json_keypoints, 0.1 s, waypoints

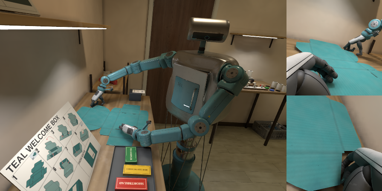R 510 -518 3, -17 -3 -98, 97 16 -18, 29, tips 16 16 107, 16 77 107, 6 44 74. L 427 -131 16, -48 -74 -47, -79 60 -14, 62, tips 20 -7 125, 21 -84 126, 6 -83 125. Base. Camera 859 662 611, -51 -78 -38, -85 52 7
{"right": {"points": [531.2, -514.2, 120.9, 486.5, -521.7, 7.2, 533.9, -513.7, -1.5], "thumb": [15.6, 16.5, 107.2], "index": [16.1, 76.9, 107.2], "middle": [5.8, 43.6, 74.2]}, "left": {"points": [483.6, -41.8, 72.5, 394.3, -106.4, 9.8, 458.7, -155.1, 21.4], "thumb": [19.6, -7.1, 124.9], "index": [21.1, -84.1, 125.7], "middle": [6.4, -83.3, 124.7]}, "base": [0.0, 0.0, 0.000]}

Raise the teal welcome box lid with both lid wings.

{"right": {"points": [523.8, -511.3, 151.5, 479.4, -518.8, 37.6, 526.4, -509.8, 29.1], "thumb": [15.5, 16.4, 107.2], "index": [16.1, 76.7, 107.3], "middle": [6.3, 43.0, 74.8]}, "left": {"points": [481.6, -42.0, 65.0, 394.0, -107.6, 2.1, 456.1, -154.0, 12.6], "thumb": [15.6, -9.5, 124.9], "index": [21.0, -82.5, 125.7], "middle": [3.9, -81.8, 125.0]}, "base": [-0.1, 0.2, 0.000]}
